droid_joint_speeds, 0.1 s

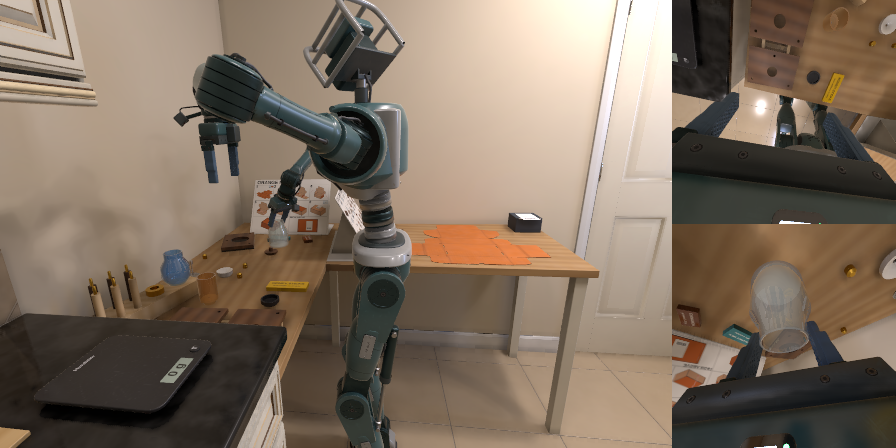R joints 90 62 -123 128 -140 73 -67, 399 -297 163, 40 -24 -88, 52 86 0, 58. L joints 124 57 -100 121 115 -97 64, 353 221 431, 0 0 -100, 0 -100 0, 110. Torso joints 498. Base. Camera -28 1017 536, 13 -95 -28, -99 -13 -3

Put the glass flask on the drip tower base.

[0.27, 0.02, -0.07, -0.73, 0.42, -0.51, -0.69, 0.53, 0.00, 0.01, 0.00, 0.01, 0.00, 0.00, 0.00, 0.00, 0.000, 0.000, 0.000, 0.00]
